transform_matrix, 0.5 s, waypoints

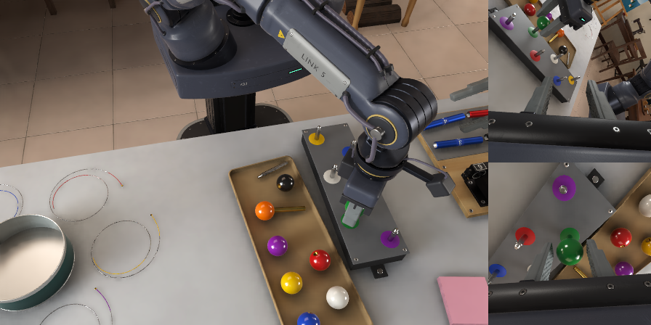R 618 -51 82, -1 -1 -100, 60 -80 0, 45. L 570 154 186, -23 -88 -42, -68 -16 72, 45. Camera 870 -350 664, -56 22 -80, 37 93 0
right matrix: 0.796 0.605 -0.010 0.618 0.605 -0.796 -0.007 -0.051 -0.012 -0.001 -1.000 0.082; gripper: 0.045
left matrix: 0.698 -0.677 -0.233 0.570 -0.450 -0.161 -0.878 0.154 0.557 0.718 -0.417 0.186; gripper: 0.045

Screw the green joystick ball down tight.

right matrix: -0.168 0.986 -0.010 0.617 0.986 0.168 -0.003 -0.050 -0.001 -0.010 -1.000 0.082
